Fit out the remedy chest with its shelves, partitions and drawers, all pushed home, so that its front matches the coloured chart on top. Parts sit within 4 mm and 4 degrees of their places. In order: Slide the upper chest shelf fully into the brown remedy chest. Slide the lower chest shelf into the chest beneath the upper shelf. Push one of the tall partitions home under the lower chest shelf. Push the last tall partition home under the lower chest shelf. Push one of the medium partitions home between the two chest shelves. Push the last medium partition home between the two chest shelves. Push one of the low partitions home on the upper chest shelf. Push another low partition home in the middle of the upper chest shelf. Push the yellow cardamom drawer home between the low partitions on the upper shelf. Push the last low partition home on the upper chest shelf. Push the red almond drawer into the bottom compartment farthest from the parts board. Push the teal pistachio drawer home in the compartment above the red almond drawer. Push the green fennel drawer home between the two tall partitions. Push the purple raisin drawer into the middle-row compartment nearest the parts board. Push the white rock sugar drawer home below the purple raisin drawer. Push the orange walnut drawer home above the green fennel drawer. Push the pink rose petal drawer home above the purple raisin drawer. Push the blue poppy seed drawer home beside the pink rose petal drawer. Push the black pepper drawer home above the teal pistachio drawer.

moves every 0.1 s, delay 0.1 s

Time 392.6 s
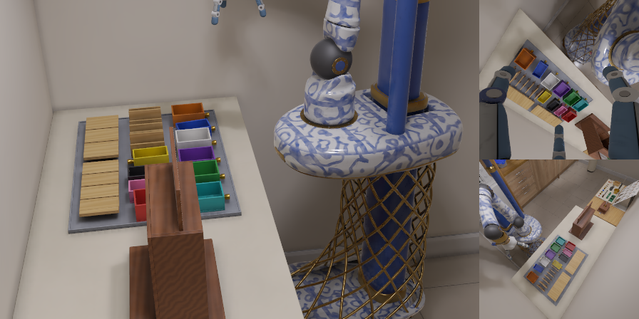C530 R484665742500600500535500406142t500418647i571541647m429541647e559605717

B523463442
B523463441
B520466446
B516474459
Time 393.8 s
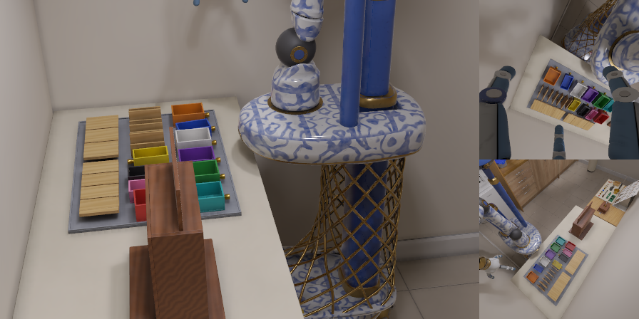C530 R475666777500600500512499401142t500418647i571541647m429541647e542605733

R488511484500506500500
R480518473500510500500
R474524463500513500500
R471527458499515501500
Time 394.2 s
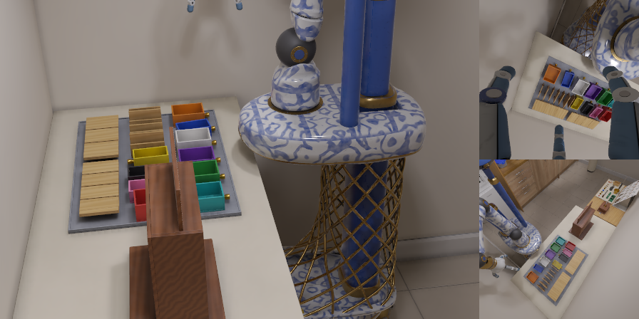C530 R468672768501600500500500400142t500418647i571541647m429541647e539604732

R469529456499517501500
R469529456499517501500
R468529456499517501500
R469529455499517501500
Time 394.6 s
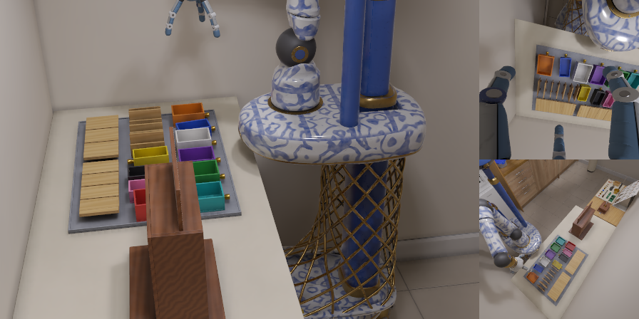C530 R454685749501600500475500403142t500418647i571541647m429541647e528603729

R469529455499517501500
R469529456499516501500
R468529456499516501500
R468529456499517501500
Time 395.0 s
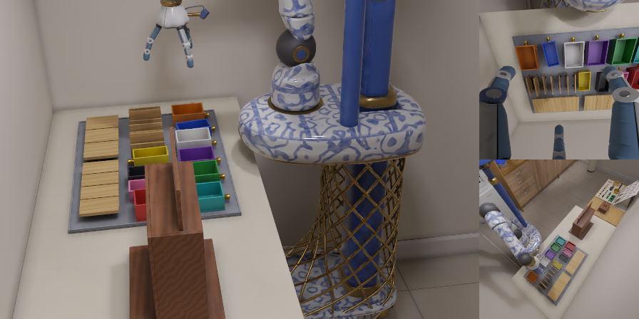C530 R439698730501600500451500413142t500418647i571541647m429541647e512605724

R468529456499517501500
R469529456499517501500
R469529455499517501500
R468530455500517502500
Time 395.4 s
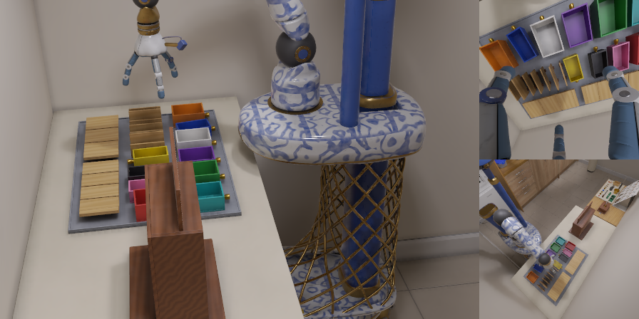C530 R425711712500600500430500428142t500418647i571541647m429541647e494611715

R468530456500516502500
R468529456499516501500
R468529456499517501500
R468529456499517501500
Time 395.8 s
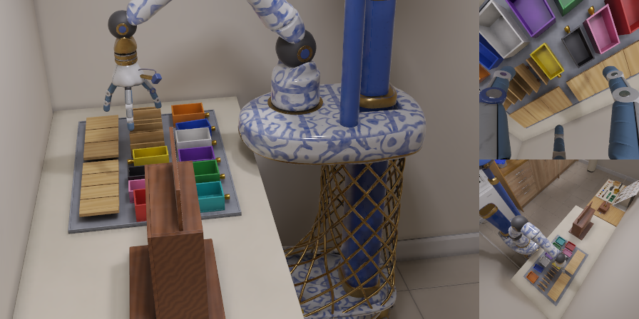C530 R410724693500600500414500448142t500418647i571541647m429541647e478623703

R468529455499517502500
R467529456499517502500
R469528458499516501500
R474524464499513501500
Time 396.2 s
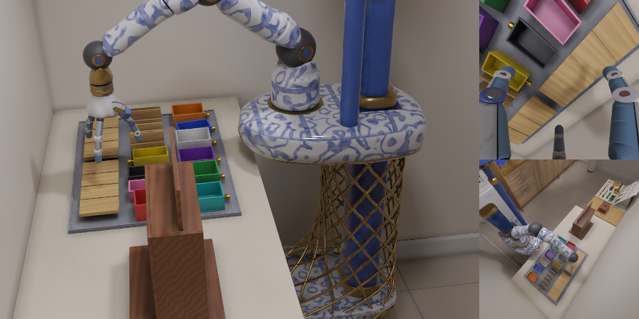C530 R397735676500600500405500469142t500418647i571541647m429541647e468636694

R480520472499510502500
R486517482499507502500
R492515491
R496509496499501501500
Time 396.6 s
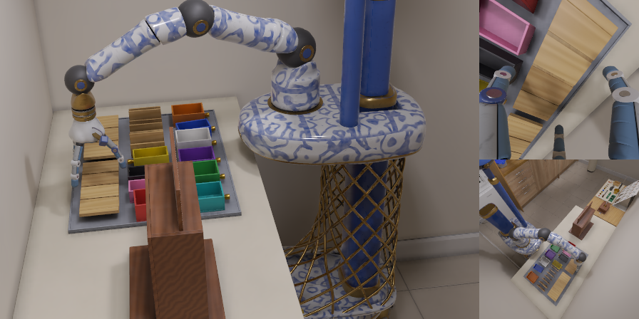C530 R388745664499600500401499486142t500418647i571541647m429541647e461653687

R499503499
hold
hold
hold
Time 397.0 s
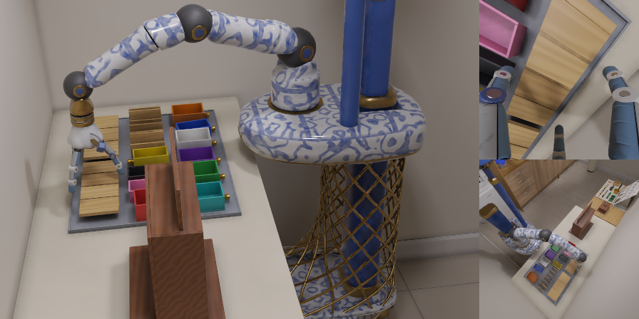C530 R387747663498600500401498486142t500418647i571541647m429541647e460655686

hold
R501505499
R502511498
R502514498
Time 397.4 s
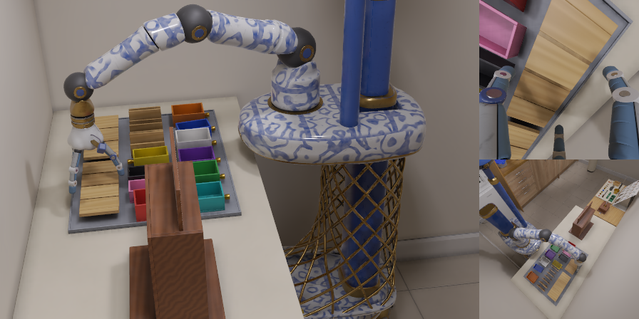C530 R387750662498600500401498486142t500418647i571541647m429541647e460656686

R501515499
R501514500
R500512500t500503500i498499500m502499500
R500508500t500508500i493496500m507496500
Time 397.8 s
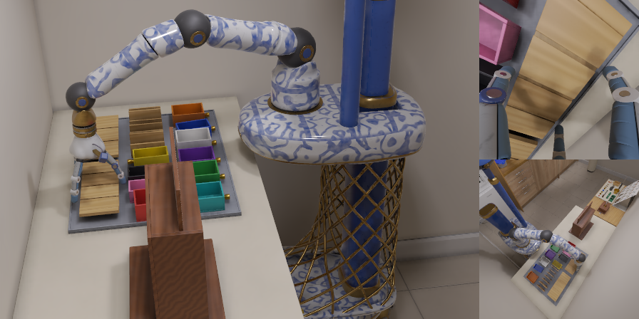C530 R388755662498600500401498486142t500418647i571541647m429541647e459658685

R500504500t500512500i490494500m510494500
Ri490495500m510495500
R500500501t500500501i499499501m501499501
Rt500505503i495495503m505495503
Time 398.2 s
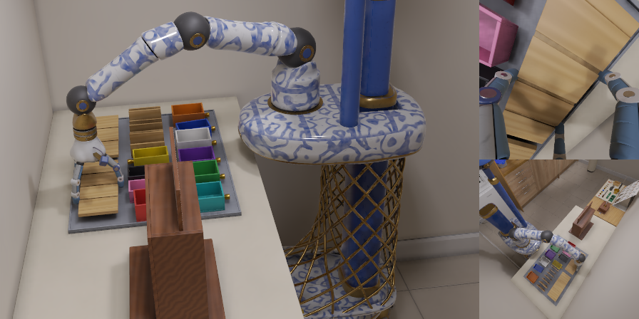C530 R388757662498600500401498486131t500425646i562537647m438538647e459659685

R500500500t500510504i490491504m510491504
Rt500511503
Rt500515502i489491502m511491502
Rt500516502i492491501m508491501
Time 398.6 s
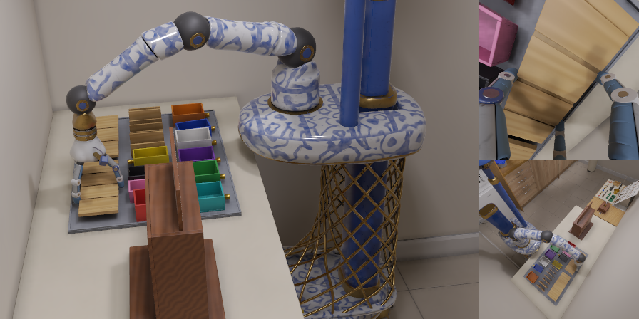C530 R388757662498600500401498486124t500425647i557536649m443536649e459659685

Rt500515502i494491501m506491501
R500499500t500514502i495490501m504490501
R501490500
R504479500i496489501m504489501e508486497
R513471499i491492501m510492501
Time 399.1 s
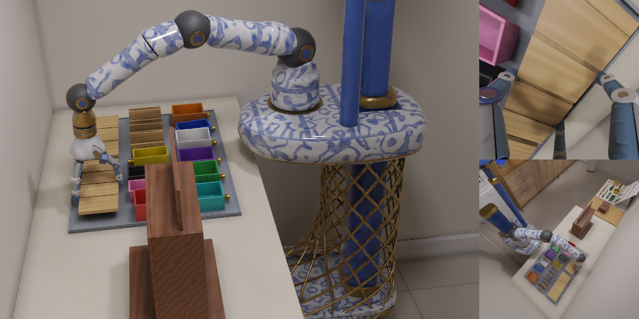C530 R388753662498600499401498487124t500424647i557535649m443535649e460656685

R523469498
R534477497
R543488496
R552495495m506490501
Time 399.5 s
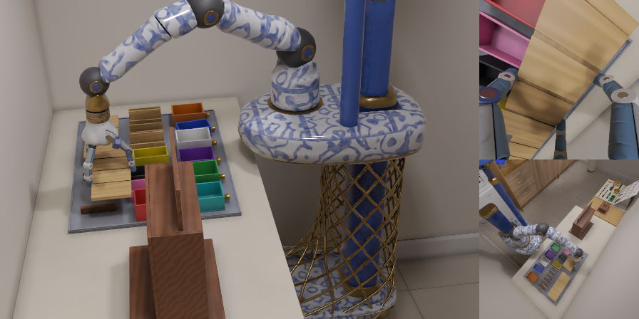C530 R403743660497600499401497486120t500425647i554535649m446536649e471641684

R557498494
R560498492
R561499490i495491501m505490501
R560499487
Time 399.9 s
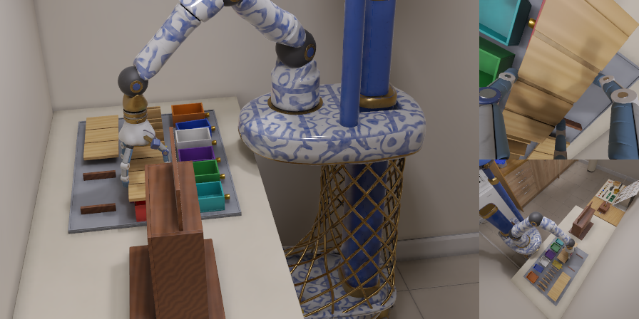C530 R428743656497600499401497487120t500424647i554535649m446536649e486628682

R559498485
R559499482
R558499480i495490501m505489501
R556499477
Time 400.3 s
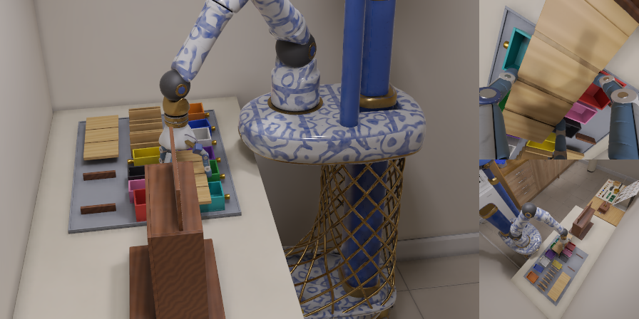C530 R454743647497600499401497487120t500424647i554535649m446535649e501621681

R555498474
R554499471
R552499468500501499500t500514503i496490501m504489501
R550499465e528505486
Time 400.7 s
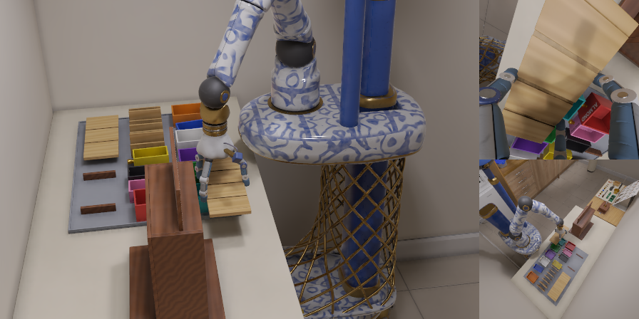C530 R475743636497600500401497487120t500424646i554535649m446535649e511620678

R547499464
R542502466i493493501m507493501
R535506469
R527515474
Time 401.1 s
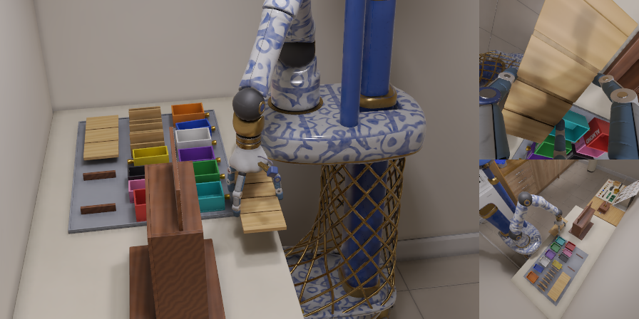C530 R496744618498600500401498488120t500424647i553535649m446535649e524624670

R520524481
R512528489
R506527495
R502524499
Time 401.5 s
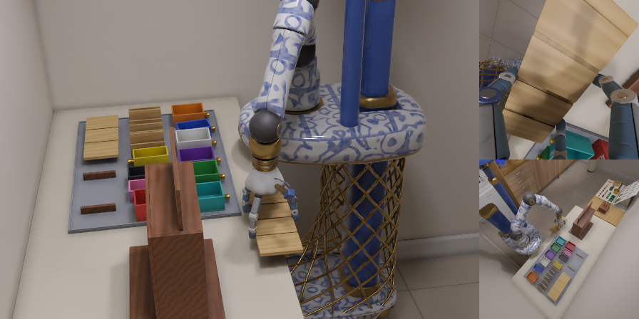C530 R502756612498600500401498488120t500424647i553535649m446535649e526632661

R500519500
R500511500
hold
hold
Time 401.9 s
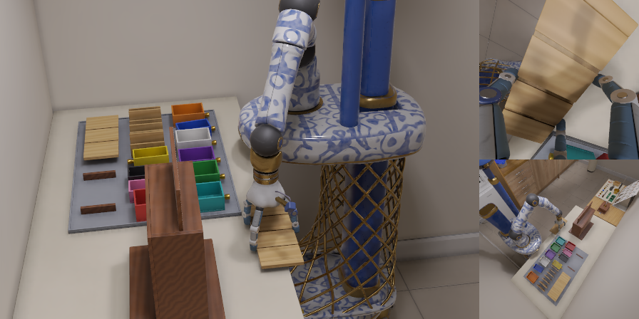C530 R502761612498600500401498487120t500424647i553535649m446535649e525636659

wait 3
R500501502
R501503503
R501503502
R501503501
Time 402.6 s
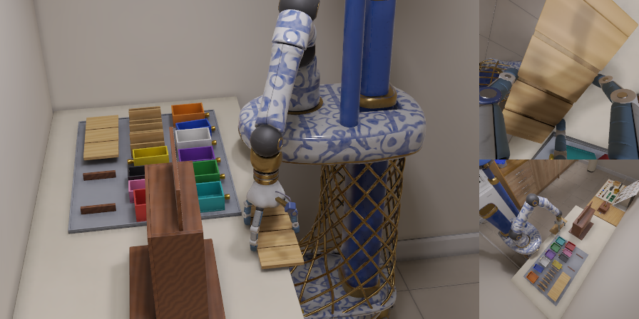C530 R502762612498600500401498487120t500424647i553535649m446535649e525636658

R501503500
R500503500
R500499500
hold
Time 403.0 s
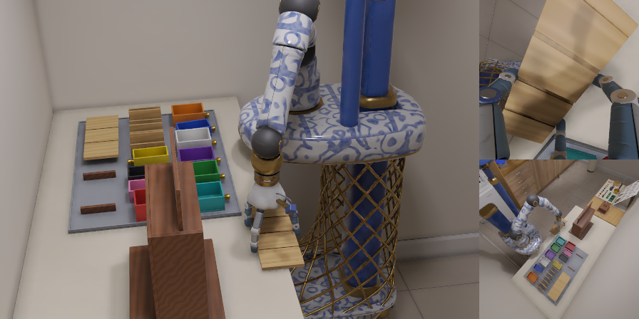C530 R503763612497600500401497487120t500424647i553535649m446535649e525636658

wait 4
R500500500t500510502i496494501m505494501
Rt500503501i499498500m502498500
Rt500499500i501500500m499500500
Rt500499500i501501500m499501500
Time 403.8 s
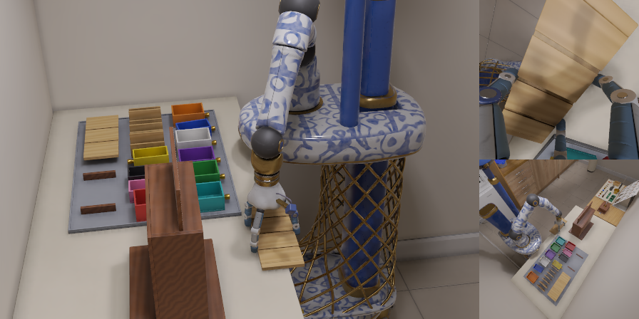C530 R503763612498600500401498487120t500424647i553536649m446535649e525636658

Rt500499500i502501500m498501500
Rt500498500i503501500m497501500
Rt500495499i507503500m493503500
Rt500496500i512504499m487504499
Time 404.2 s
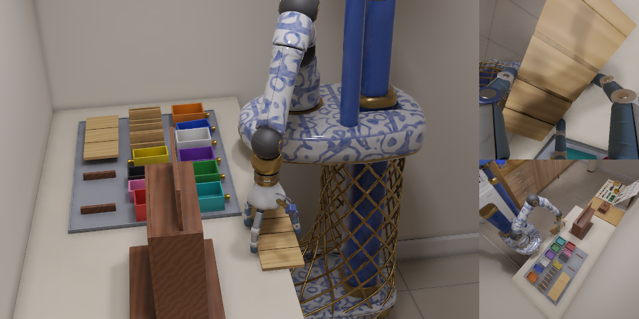C530 R503763612498600500401498487126t500421646i555537649m444537649e524636658

Rt500497500i512504498m488504498
Ri510502498m492502498
Rt500501501m496501499
hold
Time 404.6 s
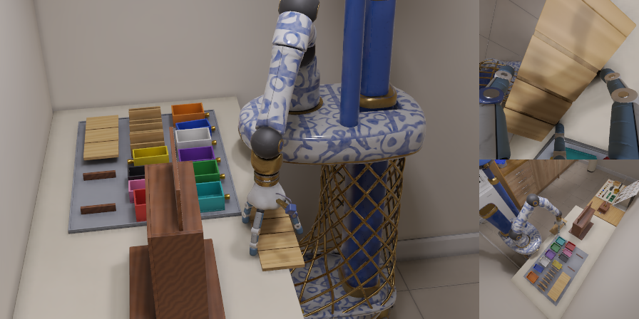C530 R503763612498600500401498487142t500417646i568541647m431541647e524636658

hold
Ri501500500m499500500
R500497500
R500488500
R500480501
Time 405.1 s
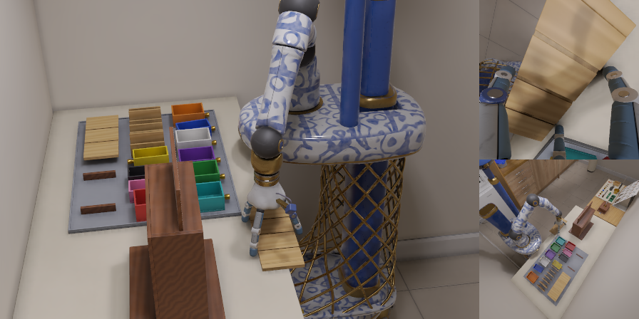C530 R503763612498600500401498487142t500418647i571541647m429541647e525636658

R500485501e497490508
Re491496504
R501495499500496501500t500504500i497498500m503498500
R506481500501487506500t500510500i492495500m508495500e509488510
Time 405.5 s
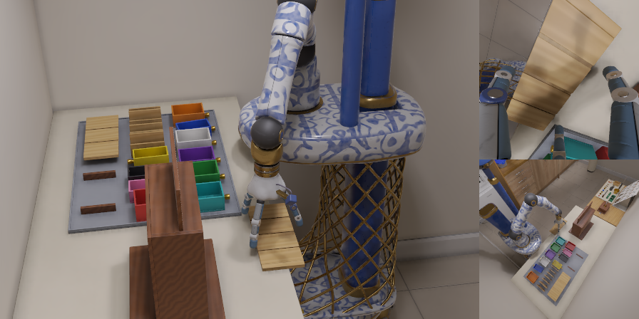C530 R502757612498600500401498487142t500418647i571541647m429541647e523632662

R511474502502478512500t500511500i491494500m510494500
R513483502503471515500t500510499i492495499m509495499
R514495502504467517500t500507499i492495499m509495499
R515502503506466518500t500506499i491495499m509494499
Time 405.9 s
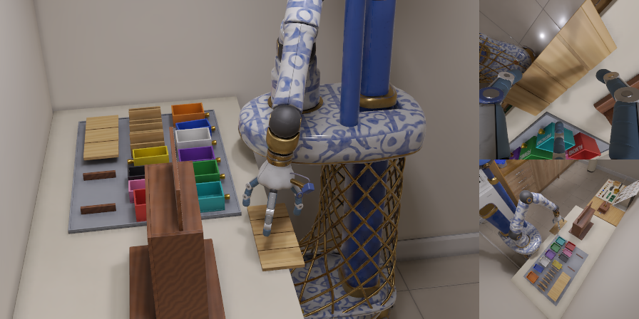C530 R507749613480598499414482452122t500431647i560535647m440535647e535628666

R516503503508467518500t500505500i490495500m510494500
R515504503510468519500t500506500i490494500m511493500
R515505503512469519500t500507500i489494500m511494500e529512499
R515505503514470519500t500508500i490494500m511494500e515512495
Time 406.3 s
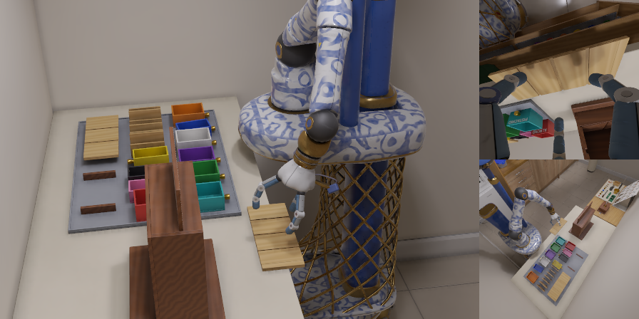C530 R512750614455589496456474414100t500438646i549528647m452528646e550632666

R514506503516471519500t500508500i490494500m511494500e507514491
R514507502518473520500t500508500i490494500m510494500e505518487
R514508502519474520500t500509500i490494500m510494500e505522485
R514508502521475520500t500509500i490494500m510494500e507525484
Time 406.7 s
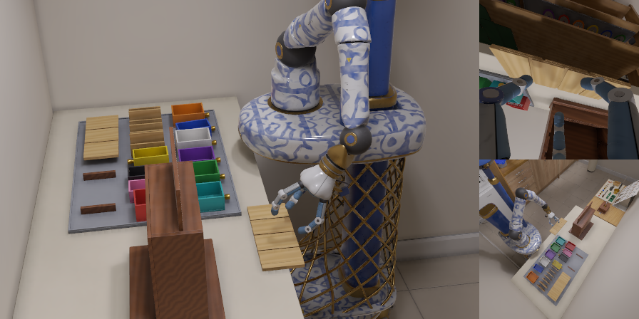C530 R518753614433574494502494400075t500448646i537521647m464521646e553639661

R513509503523477520500t500511500i490494500m510494500e509529484
R513510503524479520500t500512500i490494500m509495500e510533484
R513511503525480521500t500512500i496498500m504498500e510537484
R514511503526482521500t500512500i496498500m503498500e509540484
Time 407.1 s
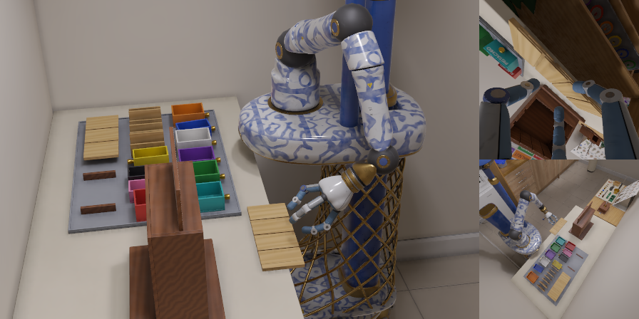C530 R524756615417554492532535412049t500461647i526515647m475514646e557653654

R513512503528485521500t500506500e509544486
R513513502529487521500t500505498i489494496m510494496e508548488
R513514502529488521500t500502500i499499500m501500500e506550490
R512514503530490522500t500504500i496498499m504498499e504552493
